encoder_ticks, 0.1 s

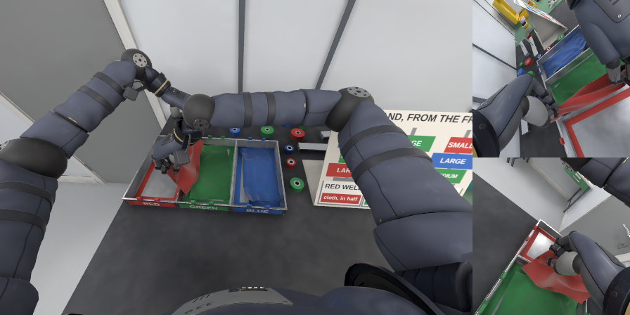R joints 90 14 -89 104 82 -55 13, 427 127 113, 0 0 -100, 20 98 0, 0, tips 16 50 122, 21 65 124, 4 58 127, -13 56 121, -28 59 109. L joints 81 26 -66 66 107 -87 -62, 591 88 136, 0 0 -100, 21 98 0, 0, tips 15 -32 122, 18 -41 122, 5 -43 124, -13 -47 121, -28 -49 110. Torso joints 639. Base. Head -8 50. Camera 127 -11 506, 64 -9 -77, -14 -99 0
3073,2212,1041,3226,2985,1420,2199,0,16,50,122,21,65,124,4,58,127,-13,56,121,-28,59,109,2970,2340,1293,2800,3267,1054,1345,0,15,-32,122,18,-41,122,5,-43,124,-13,-47,121,-28,-49,110,639,0,0,2048,1958,2617

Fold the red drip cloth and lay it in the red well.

3072,2195,1030,3209,2979,1430,2201,0,17,63,116,21,62,123,4,48,123,-13,58,122,-28,59,109,2962,2352,1293,2795,3268,1051,1326,0,17,-42,119,19,-36,119,4,-40,122,-13,-47,121,-28,-49,110,638,0,0,2048,1958,2617
